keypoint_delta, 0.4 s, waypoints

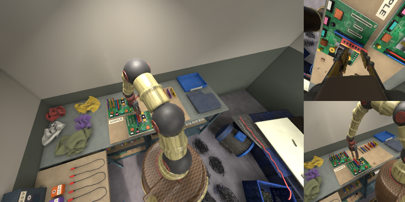R -140 930 549, 13 99 -3, -74 12 66, 43. Base. Camera 1045, 0 81 59, 100 0 0

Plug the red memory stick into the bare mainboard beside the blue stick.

R488504518519497543490500480
